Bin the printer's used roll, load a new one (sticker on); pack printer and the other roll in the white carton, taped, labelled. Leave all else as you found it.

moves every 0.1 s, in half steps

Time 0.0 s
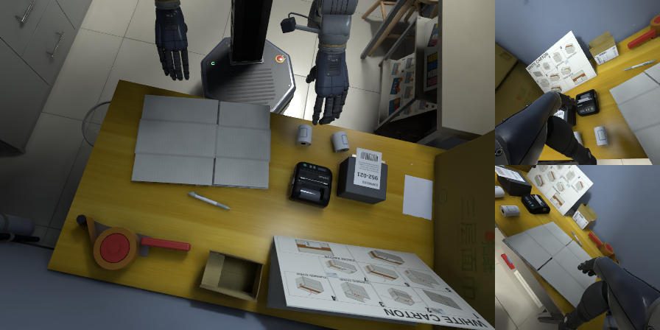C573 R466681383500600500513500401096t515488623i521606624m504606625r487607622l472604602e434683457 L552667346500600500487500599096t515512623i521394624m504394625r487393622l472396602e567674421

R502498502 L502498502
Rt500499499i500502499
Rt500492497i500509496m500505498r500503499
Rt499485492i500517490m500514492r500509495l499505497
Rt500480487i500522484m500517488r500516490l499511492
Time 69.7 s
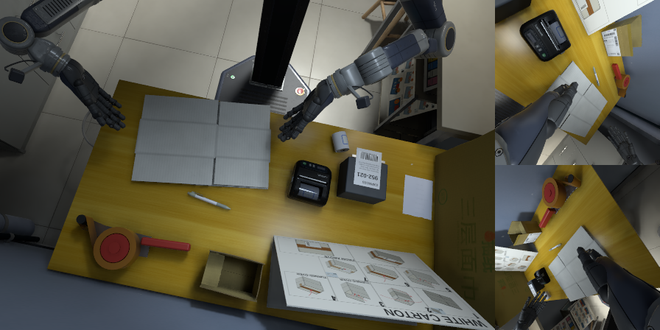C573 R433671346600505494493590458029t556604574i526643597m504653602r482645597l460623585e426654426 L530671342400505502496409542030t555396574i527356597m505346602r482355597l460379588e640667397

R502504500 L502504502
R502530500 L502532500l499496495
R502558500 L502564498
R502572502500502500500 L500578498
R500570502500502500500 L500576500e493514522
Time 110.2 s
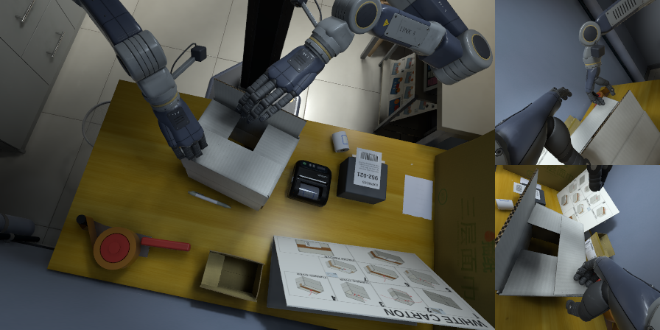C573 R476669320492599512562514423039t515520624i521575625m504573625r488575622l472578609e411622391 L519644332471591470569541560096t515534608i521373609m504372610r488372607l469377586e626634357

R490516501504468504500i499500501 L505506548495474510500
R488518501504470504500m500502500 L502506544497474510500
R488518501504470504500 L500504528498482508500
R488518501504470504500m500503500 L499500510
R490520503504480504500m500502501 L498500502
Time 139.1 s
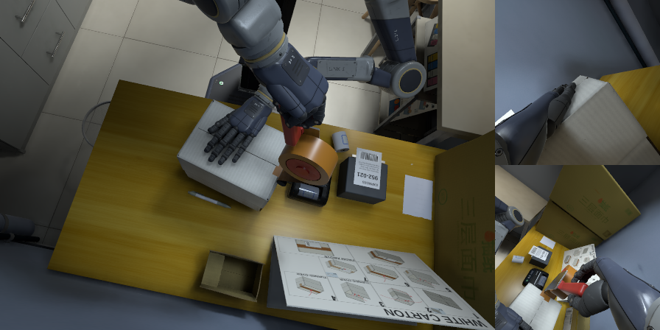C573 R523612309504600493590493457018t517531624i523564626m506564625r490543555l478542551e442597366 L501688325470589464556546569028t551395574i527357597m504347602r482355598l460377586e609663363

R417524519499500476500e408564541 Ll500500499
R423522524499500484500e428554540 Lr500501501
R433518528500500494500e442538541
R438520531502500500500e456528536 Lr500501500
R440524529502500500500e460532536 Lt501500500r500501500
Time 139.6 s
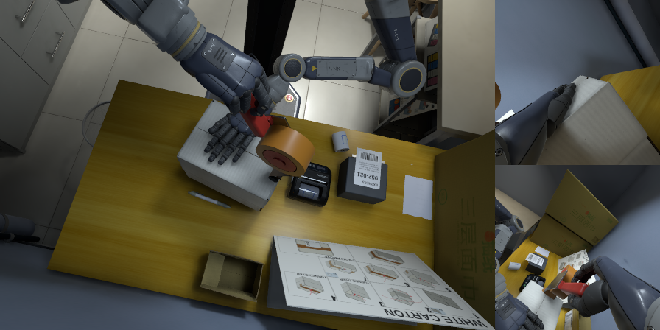C573 R505616315525596488587473458018t516531624i523564626m506564625r490543555l478542551e422612377 L501688325470589464556547569028t550395574i527357597m504347602r482356598l460377585e609663363

R441526527502500500500e462534540 Lr500501500
R445526525502500502500e466526540 Lr500501499
R465520518e481510523 Lr500500498
Rt500530488e496496504 Li500502502m501503504r500499497
R500514500507498510500 Lr500498496
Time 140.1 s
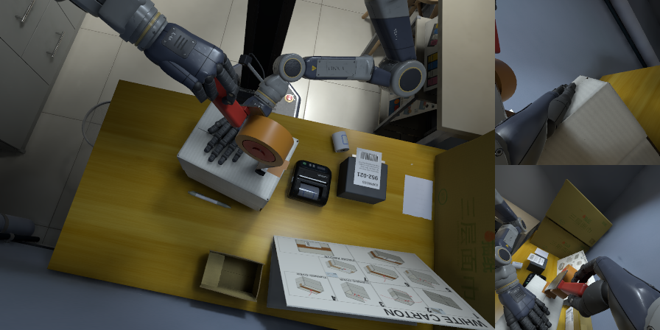C573 R494618320531594485585466459018t516531624i523564626m506564625r490543555l478542551e415620386 L500688325470589464556546569028t551395574i526357597m504347602r482355598l460377585e609663363

Lr500498495
Lm501503504
L500512502504500494500m501503503r500496493
R496512502 L498494508509500489500m501502502r500500501l500501501
R492510504 L499474520513504487500m501504504r500502504l500500501
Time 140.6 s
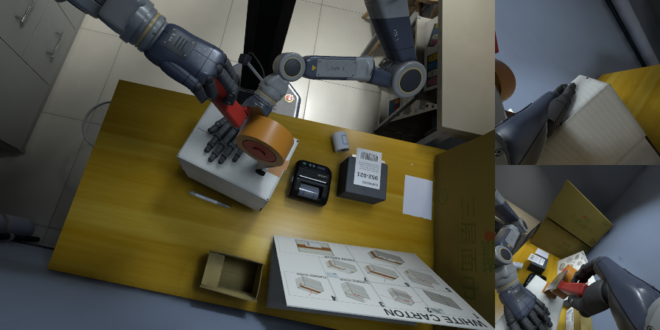C573 R494618320531594486585466460018t516531624i523564626m505564625r490543555l478542551e415620386 L501688326473590467556543570028t551395574i526357597m504346602r482351591l460377585e608662361

R490510507 L518472537511516485500t503501500i501502503m501504504r500503505
R490510509 L543478552509528487500t504501500i501499500m501501501r500502503e559434489
R492510508504502508500 L559484557509532489500t504501500i500498498m501500499
R494512508 L561486557509532489500
R494512506 L559488555509532489500i500498497m500497496l500500499
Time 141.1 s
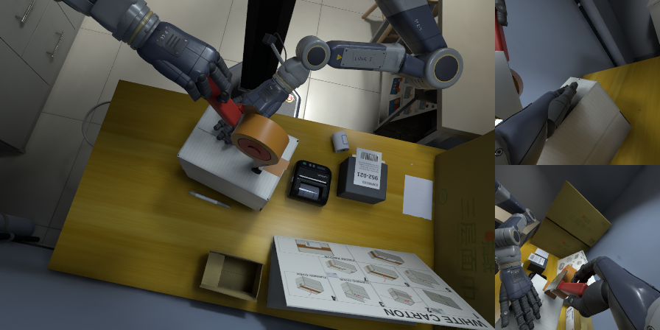C573 R492618321531594486584465459018t516531624i523564626m505564625r490543555l478542551e413621388 L512682339477595481575530558026t555396574i527358599m505352609r482355597l460377586e622646360

R490512507504500508500t500529488 L555490549507530490500i500498497
R483512511 L534504532506520494500m499496494
R475512515502500508500e487500519 L511520515m500496494
R471514518e487498519 L502530508m500496494
R467514518504500506500e487504521 L502530506i500498497m502498496
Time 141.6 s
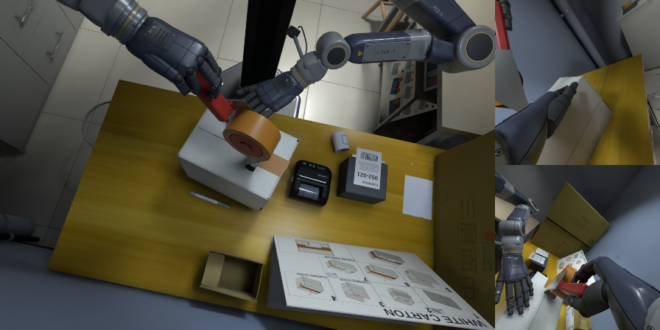C573 R488618323532593484584464459018t516530624i523564625m505564625r490543555l478542551e411624392 L519683346478597487584526547029t555396574i526358599m503347603r482355597l460377585e632636364

R455516523504498504500e485512527 L500526504m503499497r500499499
R442520529502498504500e480520541 Li501500500m503500498
R436520532502500502500e482524543 Li502500500m504500498r501501500
R434520534502500502500e484524545 Lm504500498r501501501
R436520532502500502500e486522545 Lm504500497
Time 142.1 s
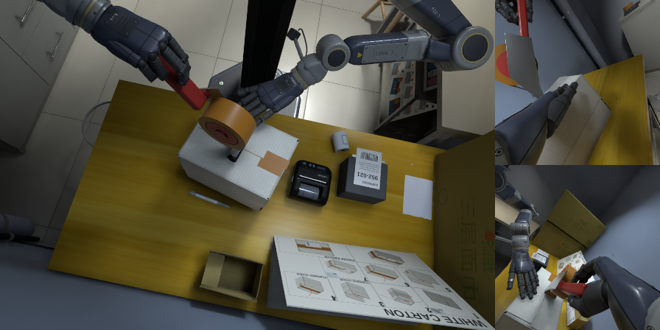C573 R472620331538591482582458461018t516530624i523564625m505564625r490543555l478542551e407632403 L519685347475596486583528548033t555396574i526354594m503343597r482352594l460377585e633639367

R436520532502500502500e488518543 Li502502502m504499497r500504504
R436520534502500504500t499529488i497479492e490516541 Li502503502m504499496r500505505
R436518534502500504500e492514538 Li502503502m502503502r500505506l500500501
R436518532502500502500e494512536 Li502503502m499504506r501506507
R438520531502498502500e496510534 Li503503502m498506509r501507508
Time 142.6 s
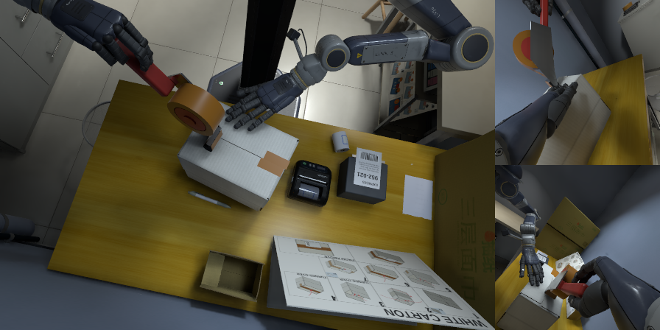C573 R455623339544588479579452462018t515530624i522563625m505564625r490543555l478542551e405640415 L519686347475596487584528547033t555396574i526354593m507343595r482352593l460377585e632639366

R438518531502498502500e498510532 Li503503502m497504507
R442516531502500502500e498508530 L500508500i503501500m497504506r501505506
R459512520498500492500e505520522 L502490500i504501499m497505507r501505506l500500499
R480506509491500482500e513534513 L502472498i504500498m497503504r501505506
R492502504491500478500e517536509 L501474482i502497495m498504505r501505506
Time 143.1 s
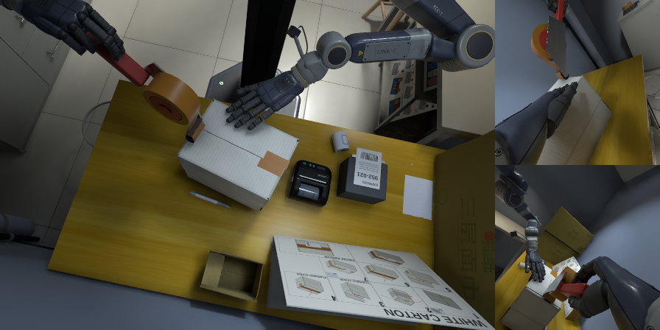C573 R443626345554580474572440466017t515529624i522561625m505561625r490543555l478542551e407648422 L519682346478597488584526548029t555396574i529357597m504347602r483357600l460377585e632635364

R496498506491500478500e516534507 L500486466i499498497m500501501r500499500
R494498508489500481500t500532488i499483493m500484492 L502496458i498498498m501500500r500497497
R492498508489500479500 L502498460i498498498m501499498l500500501e493462482
R492498506489500477500 L502498460
R488504509487500477500t503531488m499482490 L502500462m500499499
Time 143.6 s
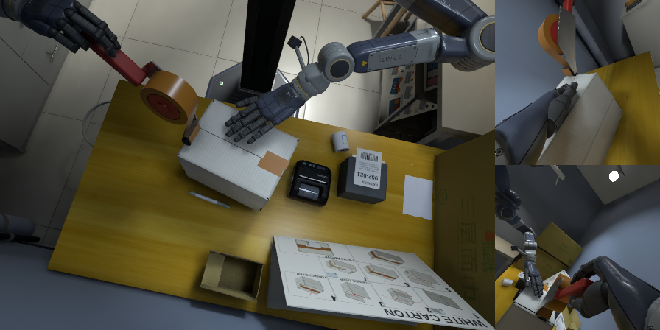C573 R441625345569564468558424472016t512530624i524560625m506562626r490543555l478542551e412657424 L519681336479597488585524547030t555396574i527355595m504347602r483356598l460377585e630624359

R467520520484500473500 L503510476r500499499
R442538531484500469500e531540518 L502522494l500500499
R430546538484500469500t506530488m500481489e527532517 L502528502
R434546538486498471500e522524507 L502526502l500500499
R461526522491498480500t508532488e512514499 L502522502
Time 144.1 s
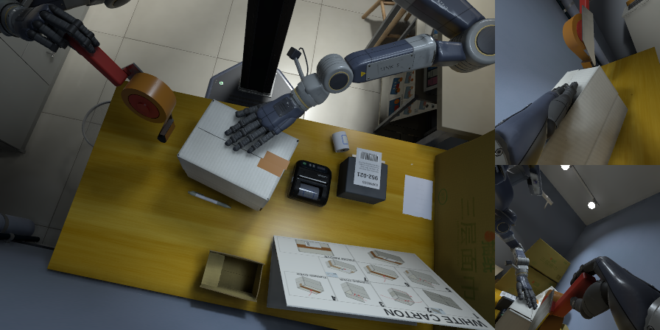C573 R427634353583539461535408483017t510529624i525559625m508562626r490543555l478542551e419666427 L519685332477597487584526547033t555396574i527354594m503343597r482353595l460377585e630627359

R488508507t509532488m497482490e504504498 Li500501501m501504505r500502502l500500501
Re500500498 Lm502505506
Lr500504504
R502494498498502500500 L502506502i500503503m502506507r500504505
R505488486502512506500t509533487i496484493m500482489 L504484502i500503504m502506507l500500499
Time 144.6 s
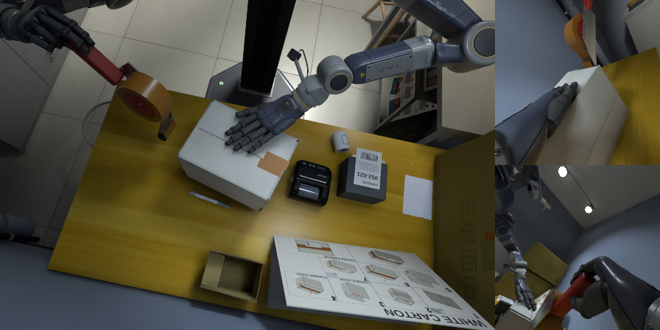C573 R425635353584537461534407484017t512528624i524560625m505561626r490543555l478542551e419667427 L519685332476596486584528547033t555396574i527354594m504343597r482353594l460377585e631629360

R508480471507524514500 L500464500504500494500i500503503m502506507l500499499
R510476465509528520500 L478476497500490498500i499502501m501505506r500502502l500500499
R510476465509530520500 L454498495494476504500i500498497m499500500r500500499
R510476465509530518500m502485492 L443510491492468508500i500496495m499498498r500499499
R512474465509530518500e489486513 L443512489493466510500i501496495m499497497e428610496
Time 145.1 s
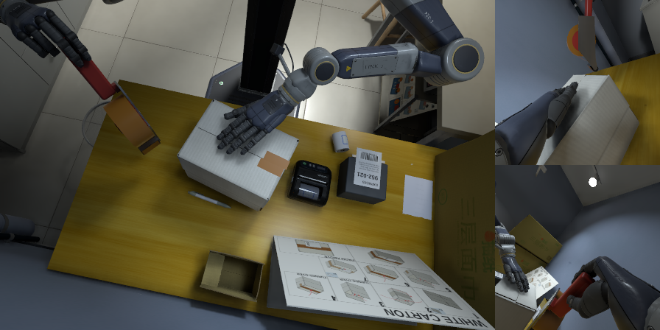C573 R427632344566554448543416468017t517528624i522561625m504558624r490543555l478542551e417665430 L513682330477596483578529556027t555396574i526360601m505349605r482357598l460377585e622641357

R512476465509530520500t502533487m501486492e485480513 L441512491491468511500i500496496e420594496
R512478465509530520500t501533487i498482493m499487493e484480507 L446514493490470509500i500497496e420582502
R512476463509530518500e482476503 L466520494490480509500i500498497e451558513
R512476463509528520500e478470499 L488526493492492508500
R514476461507528520500e476462495 L498528494492500506500i500501501
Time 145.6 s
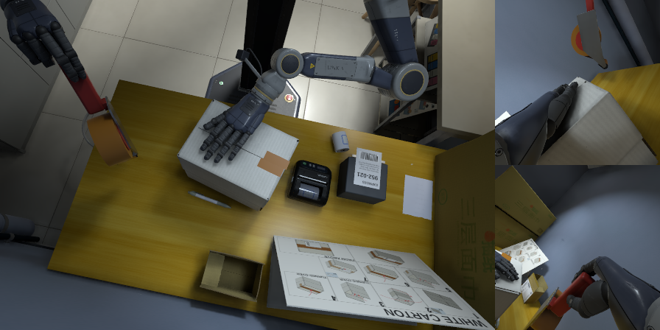C573 R428626332535572440546431444017t518528624i521561625m507559625r490543555l478542551e411657431 L499687327474592469559540570030t555396574i527356596m505346601r482355597l460377585e607659359

R516478457507530520500t500534487i499482493e473456491 L500526494492500506500
R516484455509530520500e473452487 L500522498
R513494453509530522500e475450479 Li500502502
R513502449509530522500e477446475 Li500502502r500502502
R513508447509528520500e480446467
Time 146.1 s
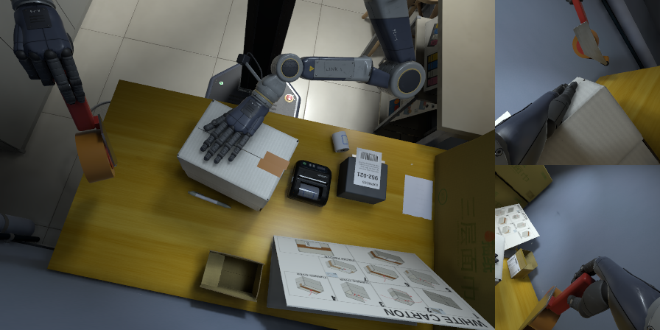C573 R431625319503582443541447425017t516528624i523561625m507560625r490543555l478542551e404642427 L499689326470589466557545568030t555395574i527356595m505345600r482354596l460377584e608662362

R513514443509528522500e487450453 Lt501501501i500502503m499502502
R515520439509530522500e495450438 L504516500r500502503
R515520437509530522500e502452428 Li500503503m499503503r500503503
R515522437509530524500e510458421 Lt501501502i500502503l500500501
R515522437509530524500e519462415 L504516500502500496500m499503504
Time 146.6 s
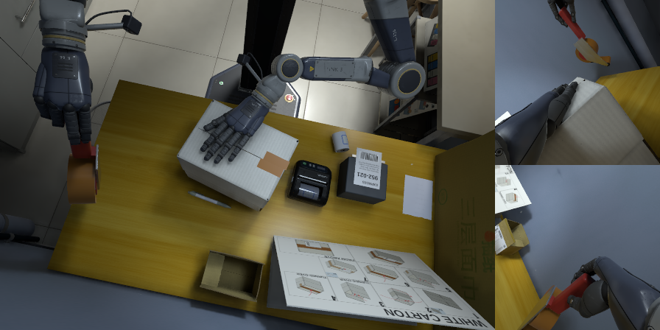C573 R433630305476586454529461413017t516529624i523561625m507560625r490543555l478542551e403629410 L499688326470589466557546568030t555396574i527356596m504346601r482354596l460377584e608662362

R514522435509530524500e529464410 Li500503503r501503503
R514522435509530524500e539466408 Lt501501501i501502503m500503504r501503504
R512522435509530524500t501532487m498484491e551470405 Lt500501501r501503504
R512524435511530523500e561470407 Lm500503503l500499499
R512526433511530523500 Li501502501m500504503
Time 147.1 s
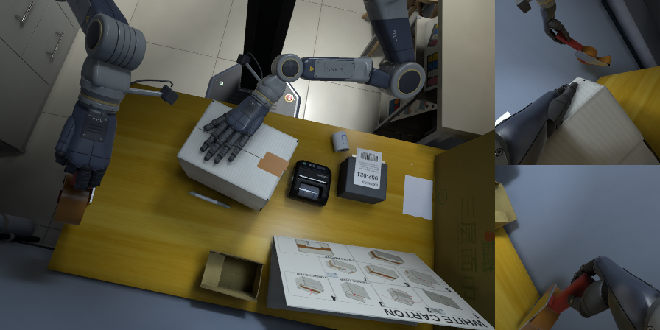C573 R436638286448582476508476403017t516529624i523561625m506560625r490543555l478542551e415620385 L499688326470589465557546568030t555396574i527356596m505346601r483355597l460376585e608663362

R508532435509526524500 Li500502502m499503503l500501500
R503542440507522520500 Lt499500501i500501501m499503503
R497556444 Li499503503m499504504
R491568448500504506500
R487570455e539526476 Lt500501501m498504505
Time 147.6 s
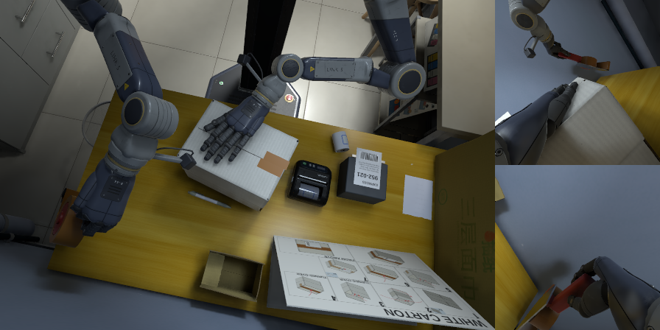C573 R436652269436576489495482402017t516529624i523561625m506560625r490543555l478542551e432622370 L499688326470589465557546568029t555396574i527356596m505347601r483355597l460377585e608662362

R490566459e539522478 Lm499505505r500503504
R492558470e533522482 Li499504504
R493548484e522518491 Lt499500501m499504504r499503504
R496540494 Lm498503504r499504504
R502534500500500502500 L502518502i499504504r499505505
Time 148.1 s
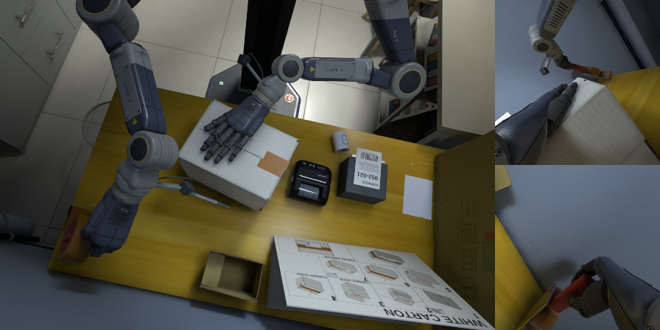C573 R434667262436576489495482402017t516529624i523561625m506560625r490543555l478542551e439627367 L499688326470589465557546568029t555396574i527357597m504347602r482355598l460377585e608662362

R524534499497498490500 Lt500501501r500506506
R544538496493498476500 Lt501501501i499504505m499504504r500503503
R554546495492496468500 Lm499504504r500503502
R552552495492496466500t508532488i498485494m499481490 Lt500500501
R546556495492498466500 Lt501500501i499503503
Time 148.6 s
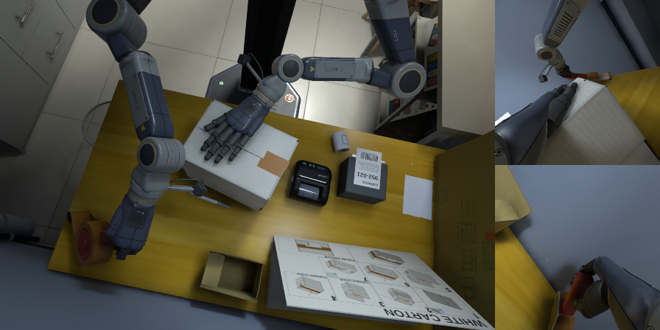C573 R444677261451586484494479402016t506530623i523559625m506563625r490543555l478542551e441634367 L499688326469589465557546567029t555396575i527357597m504347602r482356598l460377585e608662362

R540562496492498464500t516531488 Lt501501501i500503503r500504504
R536566496490496464500
R532566496488496465500t517533487e499538516
R524560499490496464500i498483492e499534516
R518554499490496466500e501534516 Lt501500500
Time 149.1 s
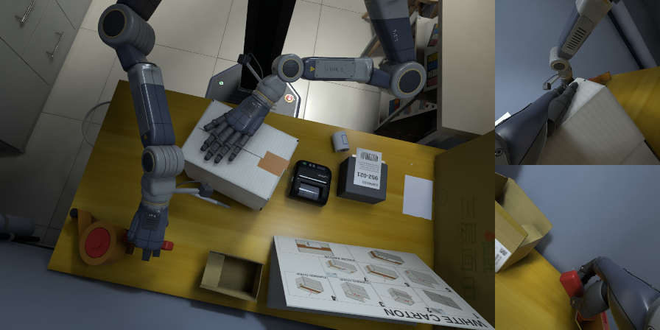C573 R457697259484596477488475404017t511529624i523561625m505560624r490543555l478542551e442644370 L499688326470589465557546567029t555396575i527357597m504347602r482356598l460377585e608662362

R516550499490498472500e505530512
R514548499493498476500i496482492m500484492 Lm500503504
R514546499495498480500 Li500502503r501503504
R512544499495498480500 Lt500501501
R510542499493498480500
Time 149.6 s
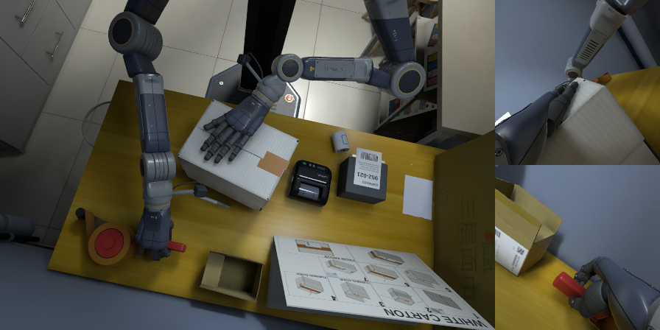C573 R461710258505596472485473405017t513529624i522561625m506560624r490543555l478542551e445650372 L499688326470589465557546568030t556396574i527356597m504346602r482355598l460377585e608663362

R504538500495500482500 Lt500500501r500502504
R502522502495500490500
Lm499503503
R500502502 Lt501501501r500502502
Lt500500501
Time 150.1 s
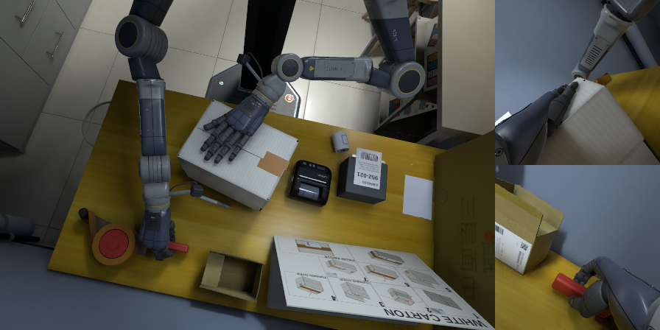C573 R462715258512595470484472405017t514529624i521561625m506560624r490543555l478542551e447653372 L499688326470589465557546568030t556396574i527356597m504346602r482355598l460377585e608663362

Lt500501501m499503504
R500502502500502496500t507525491i500486495m500488495 Lt500501501
Rt502509498i500495499m500496499 Li500503502r500503503
Rt500499500i500501500m500501500 Lt497499501m500503503
Rt500498500i499502500m499501500 Li501502502m500504504
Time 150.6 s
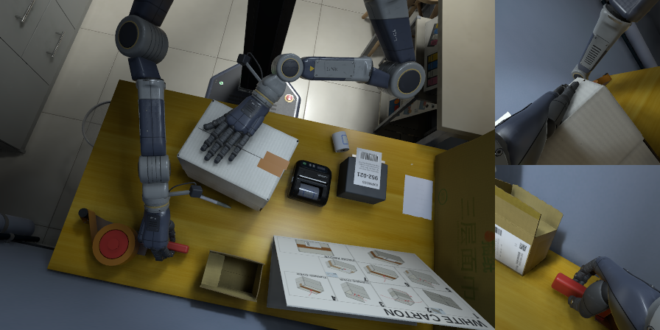C573 R462715258513595470483473405019t514528624i522562626m506561625r490543555l478542551e447653372 L499688326470589465557546568030t558397574i526357596m504346602r482355597l460377585e608663362

Rt500497500i499503500m499502500 Li500503503m500503503
Rt500496500i499504500m500503500 Lt500501501i500502503r501503503
Rt500489500i500512500m500513500r500498504l500499504 Lt500501501m500504504
Rt501489500i501513500m501515500r500499503l500499503 Lt500501501i500503503
Rt501492500i502510500r500498507l501498506 Li500503503m499504504r500503504
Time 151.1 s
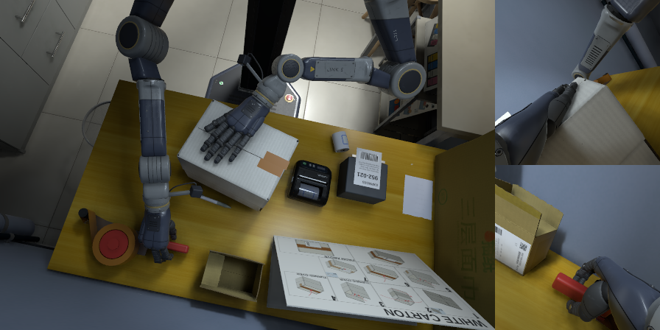C573 R462716258514594470482473405040t514518624i522574626m506573625r490542558l478541553e447653373 L499688326470589465557546568029t554396574i527357597m505347602r483355597l460377585e608662362

Rr500499504l500499503 Lt500500501
Rr500500502 Li499503503r499503504
Rr500500502l500500502 Lt501501501m498504504
Li499503504r499503503
Li499502503r499502502
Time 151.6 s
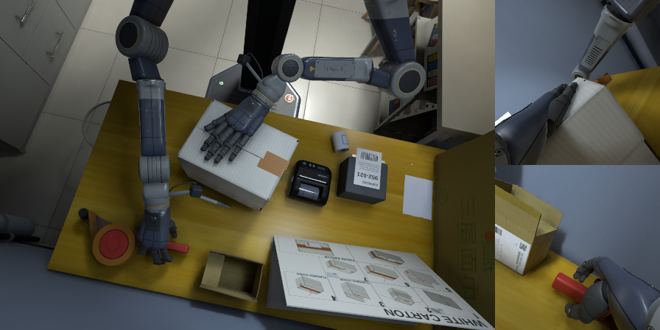C573 R462715258514594470482472405048t515515624i523578626m507578625r490541563l478540557e447653373 L499688326470589465557546568029t554396575i527357597m504347602r483355598l460377585e608663362

Rr500500502l501500502 Li499503504m499504505
Ri501500500r500500502 Li499503503r499502503
R500494502
R500472502r500499501 Lt502501501r500502502
R500450502 Li499502503r500505505
